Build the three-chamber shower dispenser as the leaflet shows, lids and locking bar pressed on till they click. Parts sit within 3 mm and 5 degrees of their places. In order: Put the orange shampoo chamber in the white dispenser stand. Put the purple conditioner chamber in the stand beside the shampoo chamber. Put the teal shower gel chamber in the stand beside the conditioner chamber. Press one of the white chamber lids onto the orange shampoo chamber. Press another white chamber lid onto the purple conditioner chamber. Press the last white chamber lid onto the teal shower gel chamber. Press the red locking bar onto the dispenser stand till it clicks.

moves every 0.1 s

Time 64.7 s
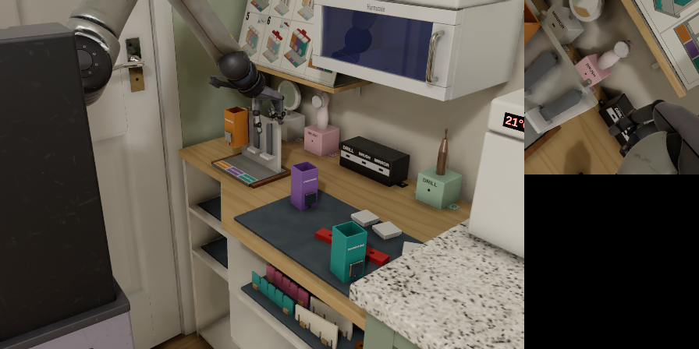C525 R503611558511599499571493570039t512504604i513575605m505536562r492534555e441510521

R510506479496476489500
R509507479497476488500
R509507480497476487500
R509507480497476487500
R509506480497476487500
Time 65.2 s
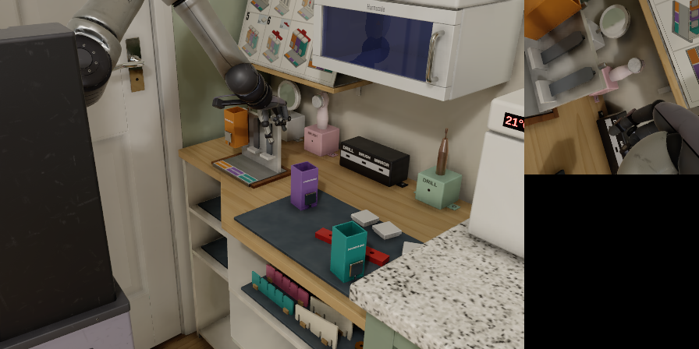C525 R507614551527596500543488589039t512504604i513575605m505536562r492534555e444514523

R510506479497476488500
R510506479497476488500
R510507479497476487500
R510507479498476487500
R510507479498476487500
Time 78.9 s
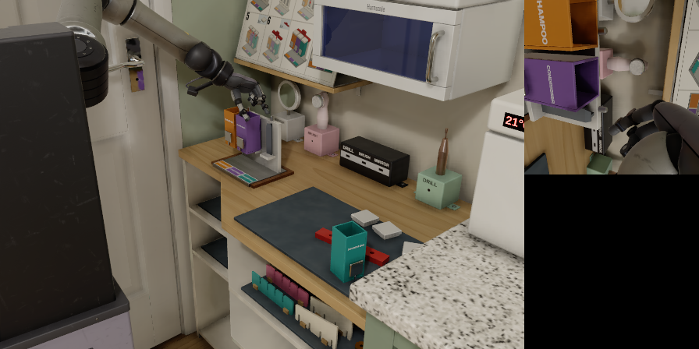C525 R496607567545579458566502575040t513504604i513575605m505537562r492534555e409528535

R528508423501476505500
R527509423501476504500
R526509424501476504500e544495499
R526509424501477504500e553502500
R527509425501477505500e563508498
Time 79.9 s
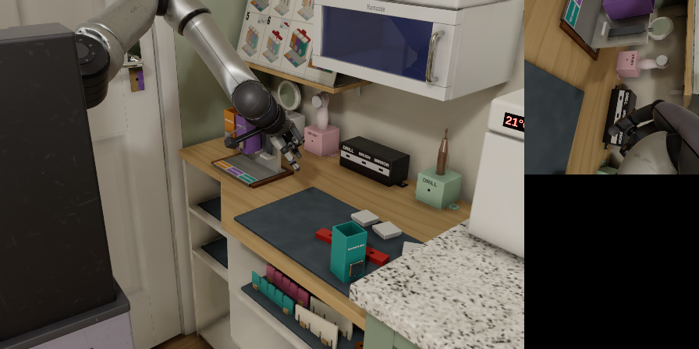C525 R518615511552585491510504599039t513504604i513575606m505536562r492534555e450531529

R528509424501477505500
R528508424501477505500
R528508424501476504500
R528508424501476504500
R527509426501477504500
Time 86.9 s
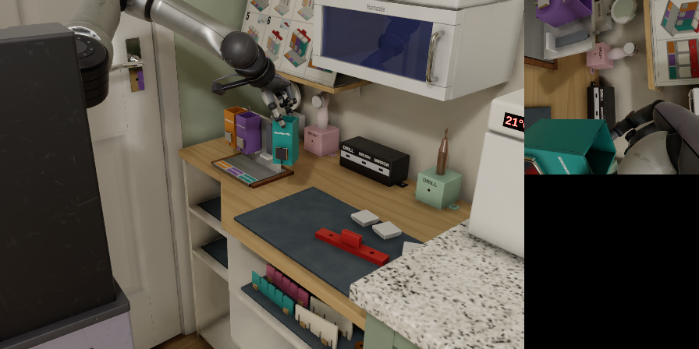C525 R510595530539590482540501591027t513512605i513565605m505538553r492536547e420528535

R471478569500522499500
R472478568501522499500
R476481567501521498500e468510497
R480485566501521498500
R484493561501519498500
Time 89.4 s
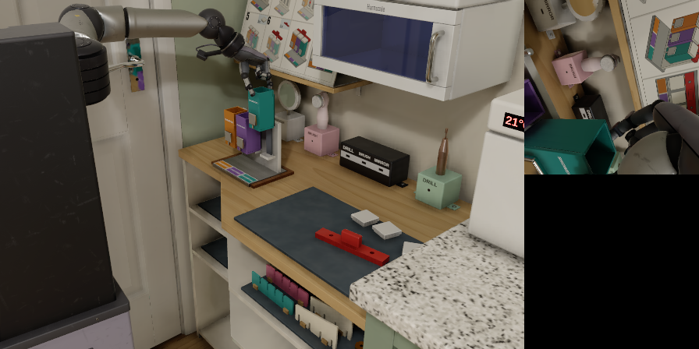C525 R498593574527590466579499561027t513512605i513565605m505538553r492536547e403547538

hold
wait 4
R500499498
hold
hold
R500498498
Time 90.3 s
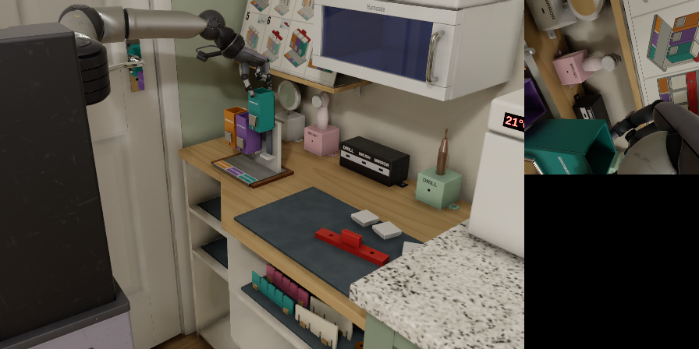C525 R498594574527590466579499561027t513512605i513565605m505538553r492536547e403547538

hold
hold
R500508498
R499519499
R499531499
R499538499e503519502
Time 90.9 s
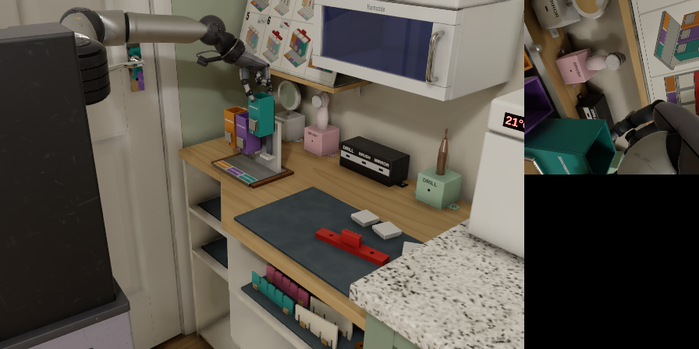C525 R498598574527590466579499561027t513512605i513565605m505538553r492536547e403549538

R500540499e504518502
R500539498t500515497m500500499r500501500e504517501
R499531498
R499523499
R499513499
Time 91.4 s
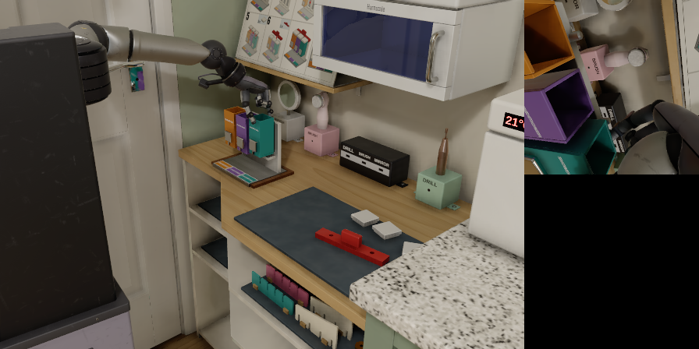C525 R498612574527590466579499561027t512512604i513565605m505538552r492537547e404555538

hold
hold
hold
R499500499500501500500t500511499i501489499
Rt500504500i500496500
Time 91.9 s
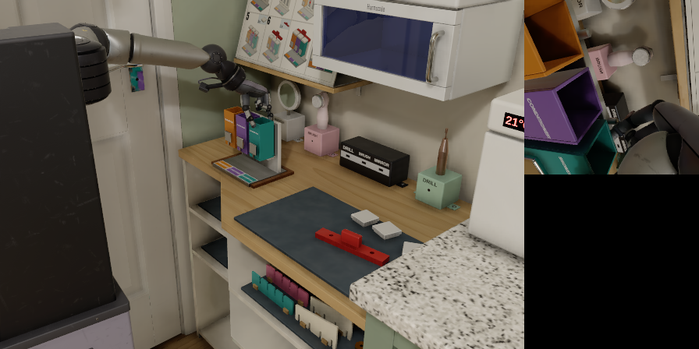C525 R498613574527590466579499561027t512512604i512566605m505538552r492537547e404556538

Rt500499500i500501500
Rt500498500i500502500
Rt500497500i500503500
R500499499t500496500i500503500
Ri500503500
Ri501503500
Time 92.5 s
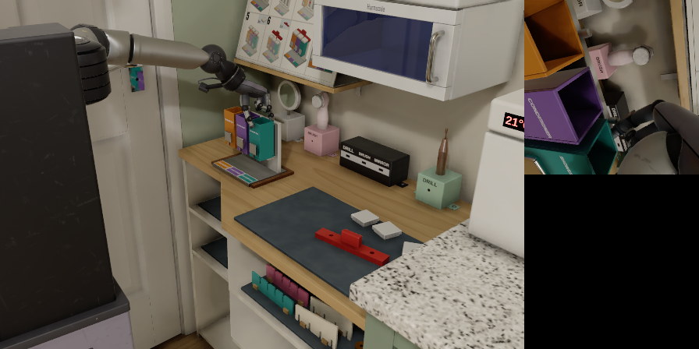C525 R498613573527590466580499560034t512507604i512569606m505538552r492537547e404557538

Ri501503500
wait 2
R499490499t501497500i501508499m500499504r500499504
R501481496501500501500i500509499m500499505r500497505
R511480485505500503500i500509499m500500505r500498506
R523487471510501507500i499501500m500500505r500499504
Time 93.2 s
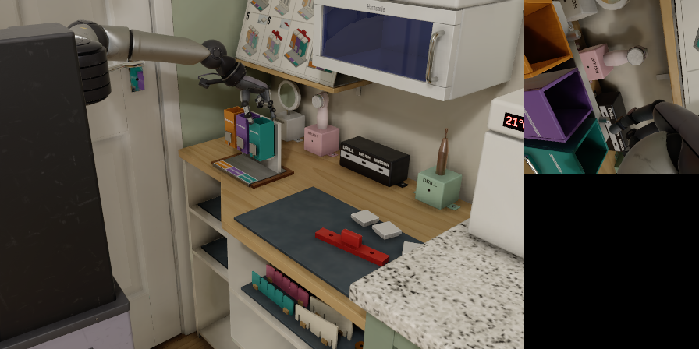C525 R498610573526591467580499560040t512504604i513578605m505537557r492534552e404554538

R536501457514502510500i500497500m500500505r500500503
R543515449517503512500r500500502
R547525444518503513500m500500502e569468499
R547529443519503513500
R548530443519503512500
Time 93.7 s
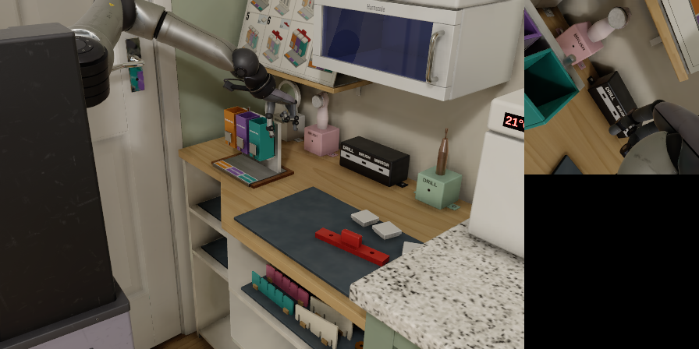C525 R513615556510599487582499558040t513504604i513575605m505536562r492534555e424538539

R549528445520503511500
R550528445520503511500
R550528445520503512500
R550529444520503512500
R549530444520503513500
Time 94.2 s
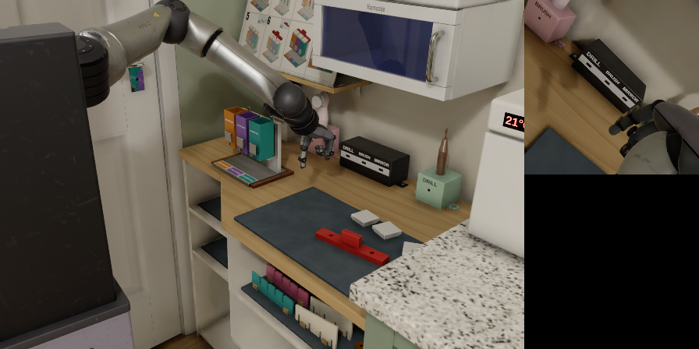C525 R531626536494599512584498554040t513504604i513575605m505536562r492534555e454545531

R549530444520503513500
R548531444519503513500
R547530445519503512500
R544528448518503511500
R536522456515503509500
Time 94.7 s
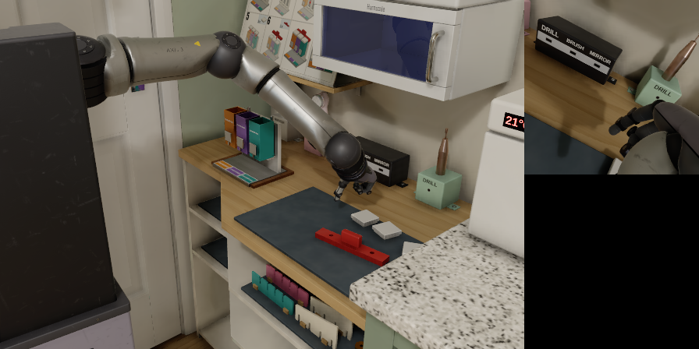C525 R549638516479590537586500551040t513504604i513575605m505536562r492534555e482557505

R527516466511502507500
R515509478506502504500
R507504489
hold
hold
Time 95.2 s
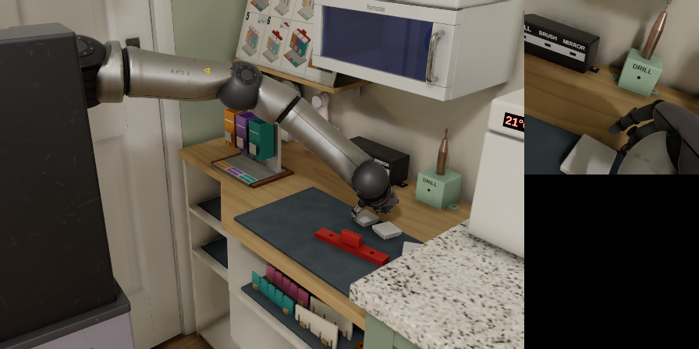C525 R556642508474585546587500549040t513504604i513575605m505536562r492534555e488565488

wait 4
R498499501
R498499502
hold
hold
hold
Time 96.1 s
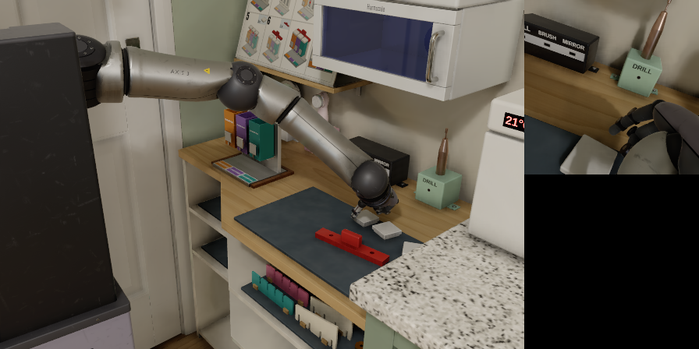C525 R556643508474585546587500549040t513504604i513575605m505536562r492534555e488565488

hold
R498500501
R498502502
R499504503
R499505503
R499505503501499500500
R498506503
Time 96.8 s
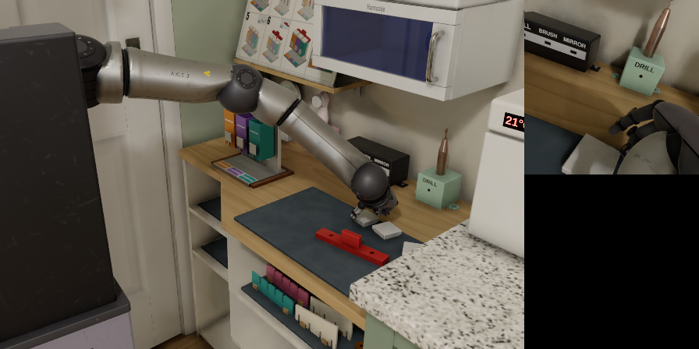C525 R556644509474585546587500549040t513504604i513575605m505536562r492534555e488567487

R498506503
R498506503
R498507503
R498506502
R498504501
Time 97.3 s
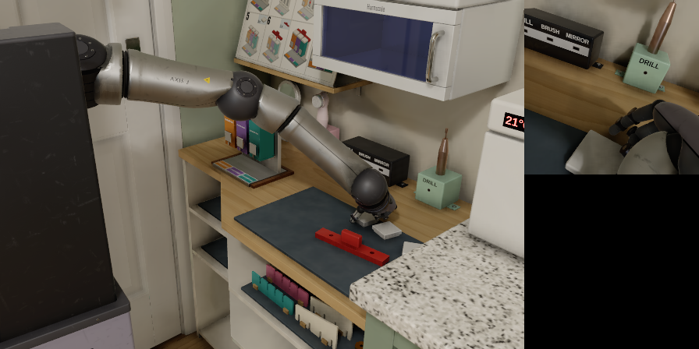C525 R556647510474584547587500549040t513504604i513575605m505536562r492534555e488569485

hold
hold
hold
R498499500t500504500i500493500
Rt500505500
Ri500493500
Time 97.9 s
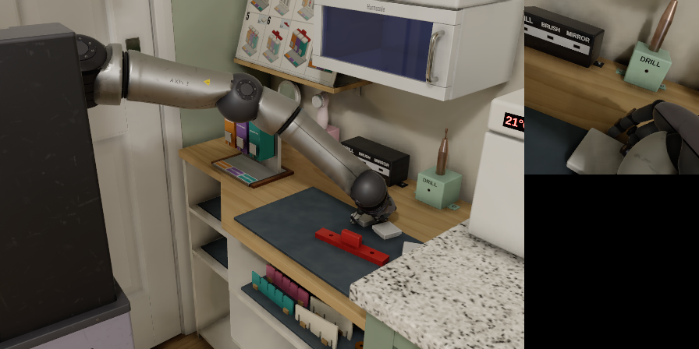C525 R556648510474584547587500549034t513507604i513570605m505536562r492534555e487570485

Rt500504500i500495500
Rt500504500i500495500
Rt500504500i500496500
hold
Rt501512499i501489499m500500498r500500499
Rt501521497i502480496m500500497r500500497
Rt501523496i502478495
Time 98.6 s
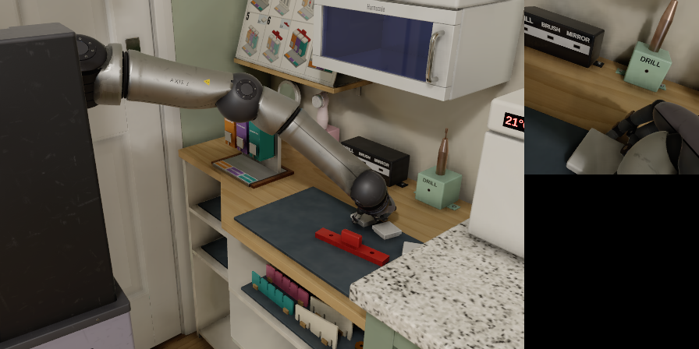C525 R556648510474584547587500549027t513511604i513564605m505537560r492534553e487570485

R499497500t502524495i503477494m500500497
R498489500t502524495r500500498
R498477500m500500497r500500498
R498459501500499500500r500500498
R497445502
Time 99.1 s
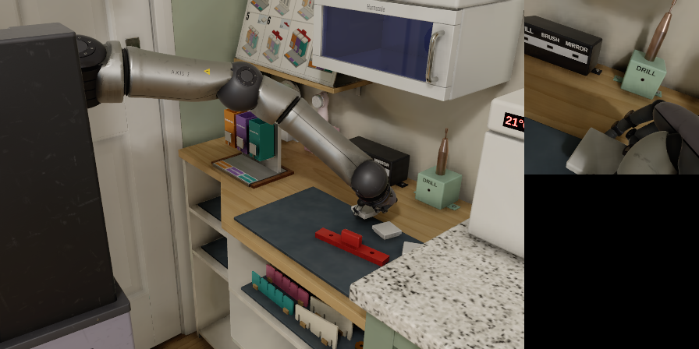C525 R556641510473584547587500550026t513512604i514564605m505537556r492534550e487566488

R494435506500498500500i501477494m500500498r500501498
R488431512500498500500
R479435522500497500500
R469442533500497500500m500501498r500501498
R460455543500497500500
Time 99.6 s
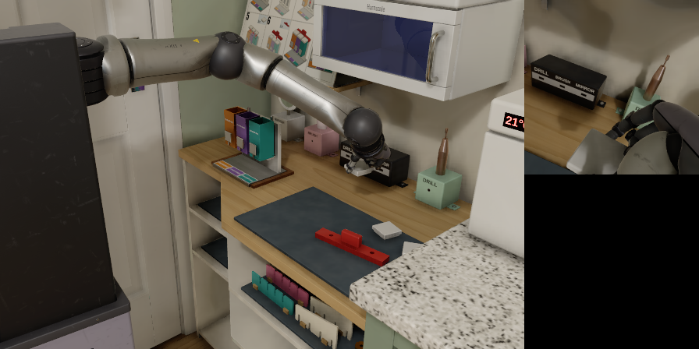C525 R550617517472585545585500552027t513512604i513564605m505537553r492536548e480556507

R454467551
R449477555500498500500
R447483557500497500500e448487545
R447486558
R446488558501497500500
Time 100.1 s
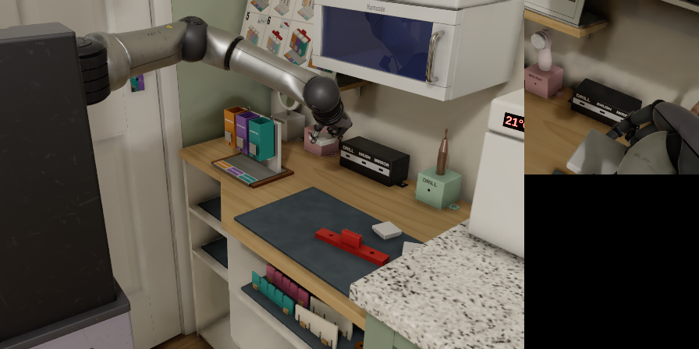C525 R531609538471585544584500554027t513512604i513564605m505538553r492536547e462552527

R447488558
R446488558501497500500
R446488558
R446488557500497501500
R447488557
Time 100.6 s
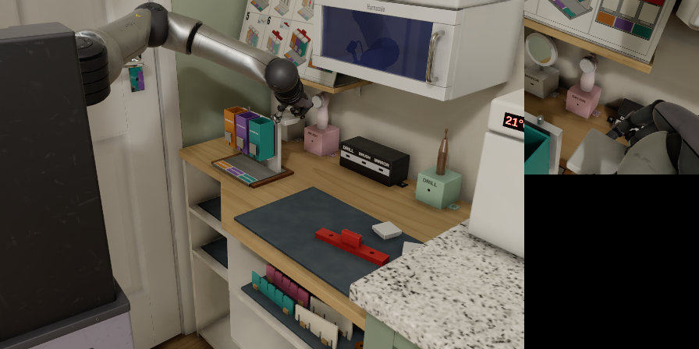C525 R512605560470584544582500557027t513512604i513564605m505538553r492536547e440546537

R447488557500498500500e446491508
R447489557500498500500e447493505
R448491556500498500500e450495502
R450497553500497500500e458498500
R454503550500497500500e466501499
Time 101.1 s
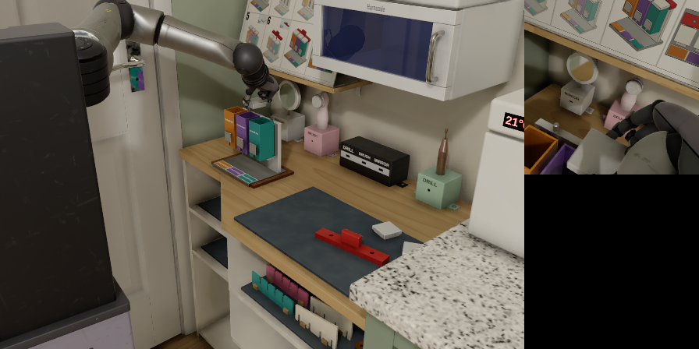C525 R493602582468584543581500559027t513512604i513564605m505538553r492536547e420543540

R460510543500497500500e474505499
R466514537e480507499
R474514527501498500500e487510500
R480512520501498500500e491509500
R488508512e495506500
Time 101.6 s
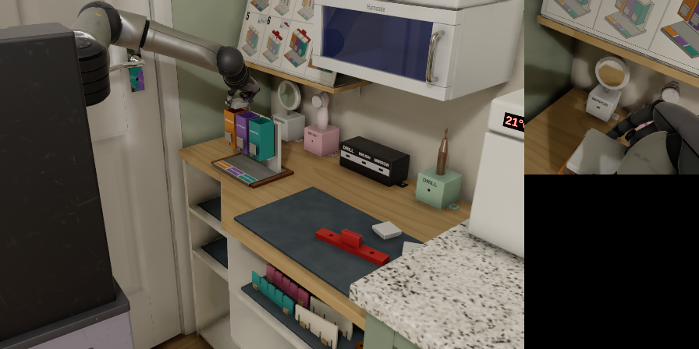C525 R481607595467584542579500562027t513512604i513564605m505538553r492536547e412546539

hold
hold
hold
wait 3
R500499498
R500499497
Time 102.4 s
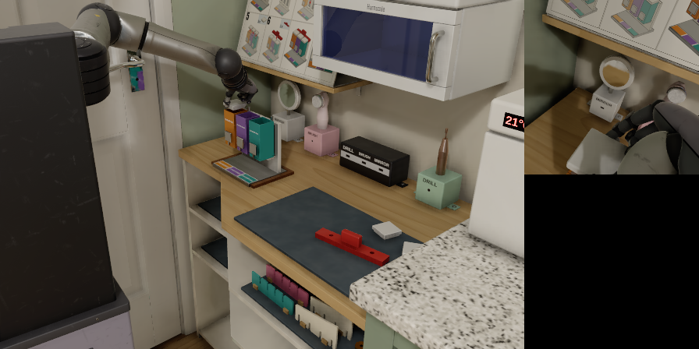C525 R480608596467584542578500562027t513512604i513564605m505538553r492536547e412546539

hold
hold
R500498499
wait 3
R500500499
R499503499499501500500
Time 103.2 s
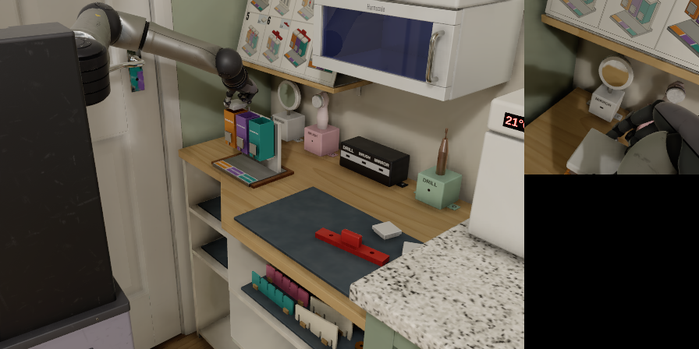C525 R481608595467584542578500562027t513512604i513564605m505538553r492536547e412546539

R499505500
R499507500
R499507500
R500507499
R500507499
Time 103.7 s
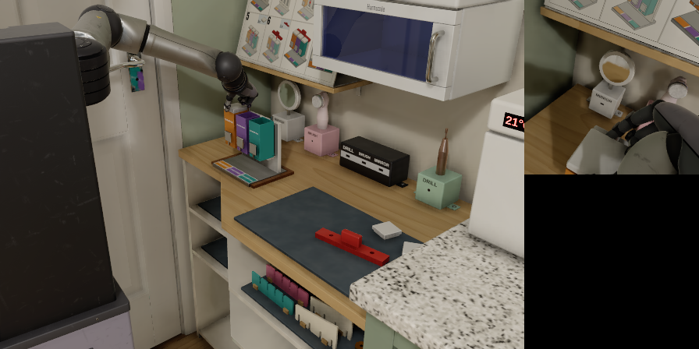C525 R481611596467585542579501561027t513512604i513564605m505538553r492536547e412547540

R500507499
R499508499
R499510499
R499511499
R499513500
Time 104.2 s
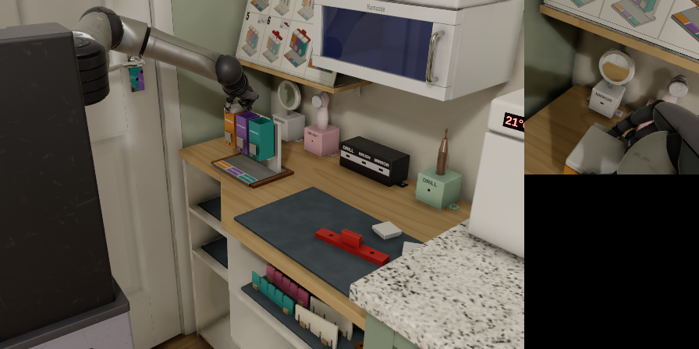C525 R481612595467584543579500562027t515512604i514564605m505538553r492536547e413549540

R500500501500500500500
R499499501
hold
hold
R499501499
hold
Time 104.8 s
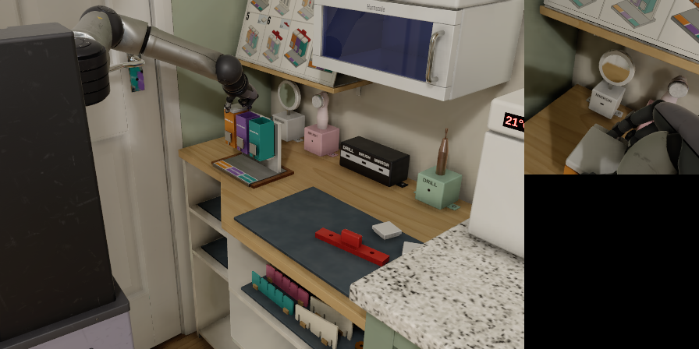C525 R481612596467584543579500562027t514512604i513564605m505538553r492536547e413548540

R499499500
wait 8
Rt500513498i501487498
Rt500501500i500499500
Rt500499500i500501500
Rt500498500i500502500
R500499499t500497500i500503500
Rt500496500i500505500m500500502r500499502
Rt499497500m500500505r500499504
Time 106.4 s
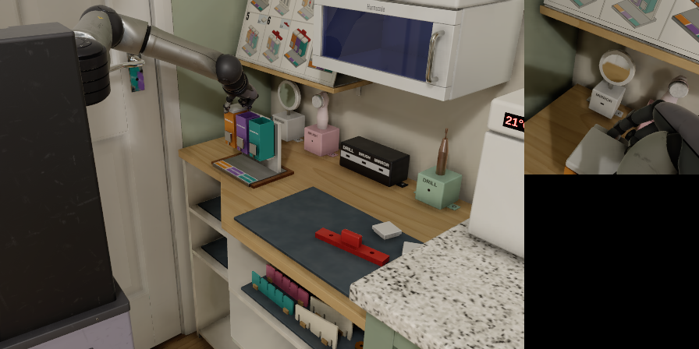C525 R481612596467584542579500562034t514507605i512569605m505537554r492535548e413548540

Rt499499500i500502500m500498506r500498505
Rt499501500i500502500m500499506r500499505
Rm500500504r500499504
Ri500502500m500501503r500500503
hold
Rm500500501
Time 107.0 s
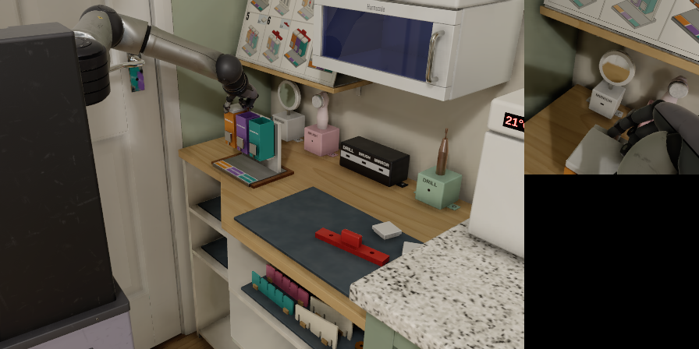C525 R481611596467584543579500562034t513507604i513571605m505537562r492534555e413548540

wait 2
R499491499t500497500i500506500
R498480498
R498464497i500505500
R499451495500501500500i499500500e492474495
R505445488500505500500i500498500
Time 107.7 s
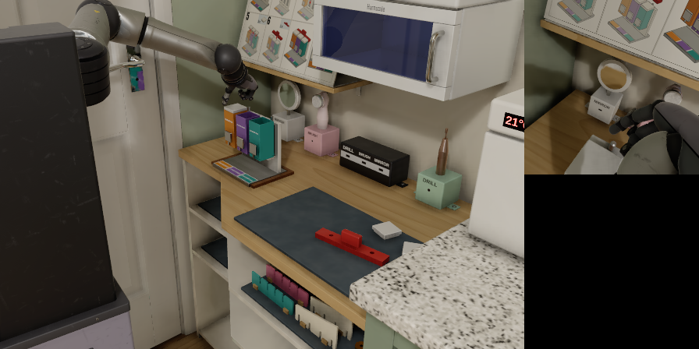C525 R481604595467584543579500561040t513505605i513577605m505537562r492534555e411542539

R513448479500510500500
R522466468501516500500
R531487458502521499500e499493498
R536507452502524499500e501503501
R538519450503525499500e506512504
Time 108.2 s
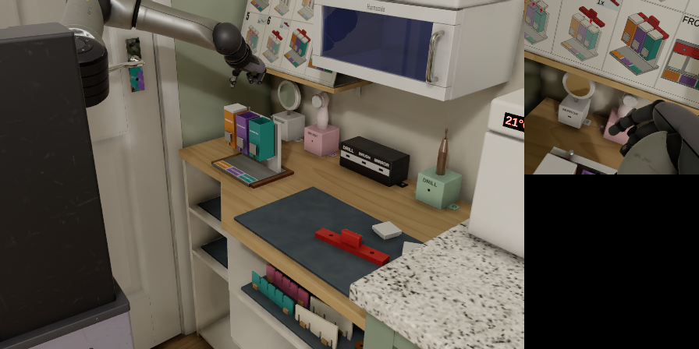C525 R489592584477584549589499545039t513504604i513575605m505537562r492534555e409536537

R539525448503526499500e510515505
R539528448503527499500e512519506
R539529448502527499500e515520506
R539529448502527499500e517522506
R539529448502527500500e522521505
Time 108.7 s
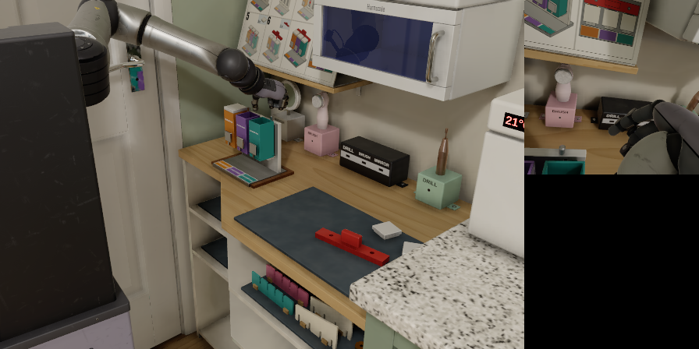C525 R505603565496582557599497511039t513504604i513575605m505537562r492534555e414542539

R539529449503527499500
R539529449502527499500
R539529449502527499500
R539529449502527499500
R539529449503527499500e533522499
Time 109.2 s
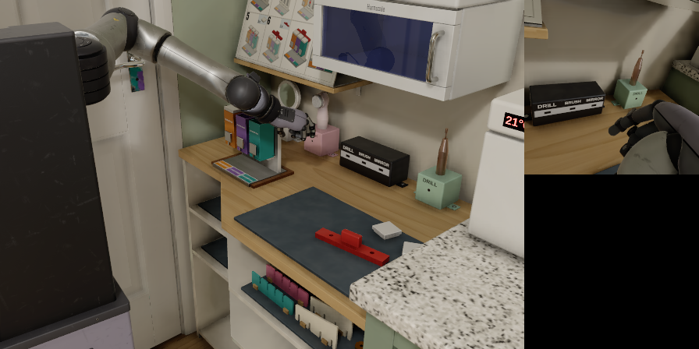C525 R520614546517580557597496476039t513504604i513575605m505537562r492534555e424550540

R539529450503527499500e537517497
R539528450503527499500
R539528450502527499500
R539529450502527500500
R539529450502526500500
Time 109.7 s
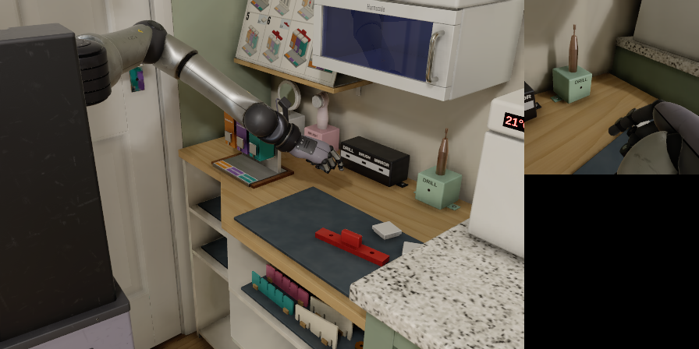C525 R536625527537578550583497444039t513504604i513575605m505537562r492534555e439556538

R539529450503527499500
R539528451503527499500
R539528451502527499500
R538528452502526499500
R536527454502525500500
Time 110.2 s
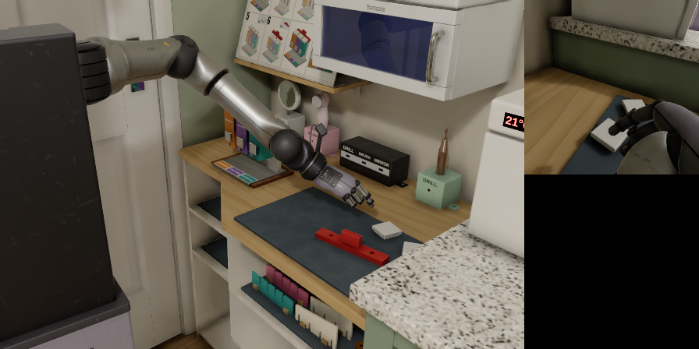C525 R552637508553576537559499419039t513504604i513575605m505537562r492534555e456563530

R531522461502521500500
R524516470502516500500
R515508482501510499500
hold
hold
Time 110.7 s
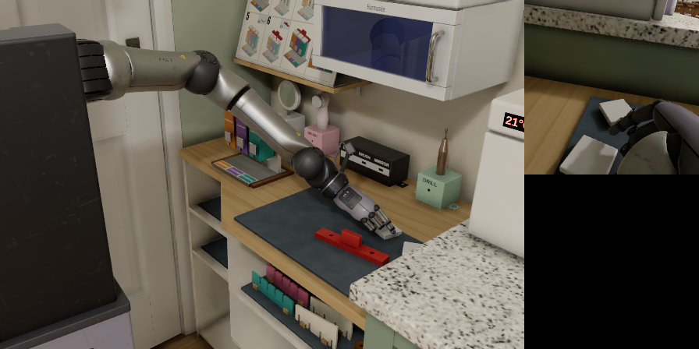C525 R561643496560575527541500409039t513504604i513575605m505537562r492534555e466568522

R499499499500501500500
hold
hold
R499499500
R501501500
R503502501
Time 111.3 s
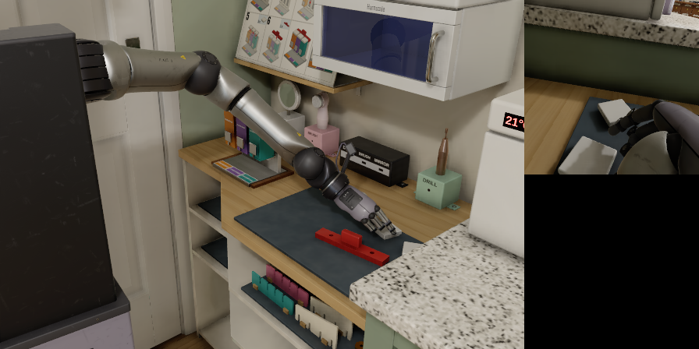C525 R561643496560575526540500408039t513504604i513575605m505537562r492534555e466568522

R504503501
R504504501
R504505501
R503506500
R502506500
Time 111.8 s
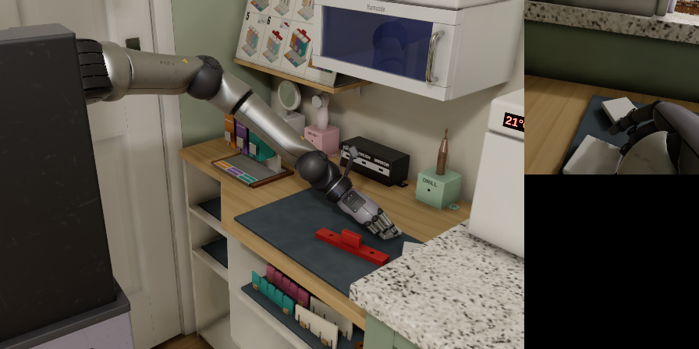C525 R563645496560575526540500408039t513504604i513575605m505537562r492534555e467570520

R501506500
R501506501
R500505501
hold
hold
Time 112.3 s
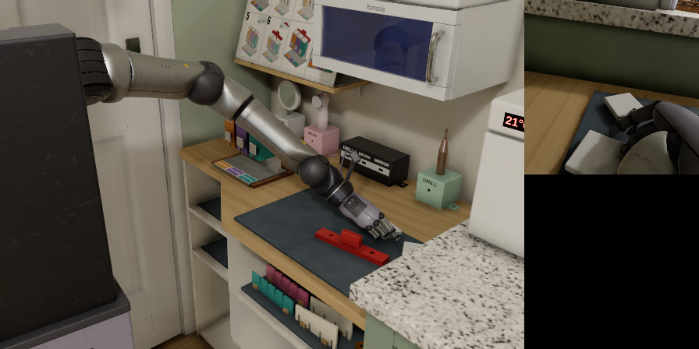C525 R564648496560575526540500408039t513504604i513575605m505537562r492534555e468573519

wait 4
R499499501
R498499501
hold
R498498501
hold
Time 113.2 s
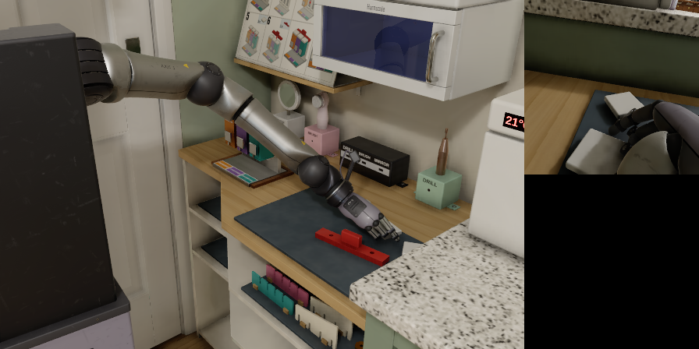C525 R564648497560575526540500408039t513504604i513575605m505537562r492534555e467573519

hold
hold
R499499500t500502500i500497500
Rt500504500i500495500
Ri500495500
Rt500504500i500495500
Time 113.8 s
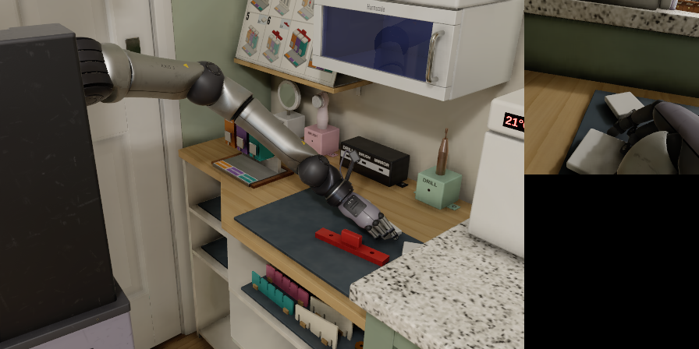C525 R564648497560575526540500408033t513508604i513570605m505537562r492534555e467573519

Rt500504500i500495500
Rt500504500i500495500
Rt500504500i500495500
Rt500502500i500497500
Rt500511499i501489499m500500498r500500499
Rt501520497i502481496m500500497r500500497
R499498500t501524495i502478494
R499490500500497499500t502525495i503476494m500500497
